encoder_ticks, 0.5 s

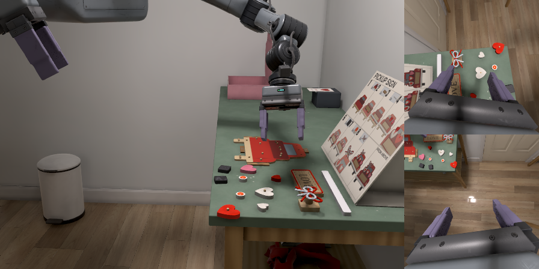R joints 44 111 -45 133 -54 16 -99, 353 -401 361, 32 30 -90, 70 -71 1, 94. L joints 59 36 -76 89 -52 -14 -126, 559 78 156, 27 -46 -85, -94 -31 -12, 78. Torso joints 688. Camera 953 -817 456, -55 78 -30, 82 58 0
2550,3307,1535,3563,1431,2231,921,94,2725,2460,1188,3057,1456,1887,610,78,688

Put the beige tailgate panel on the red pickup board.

2550,3307,1535,3563,1430,2231,921,94,2615,2481,1202,2888,1622,2006,554,67,688
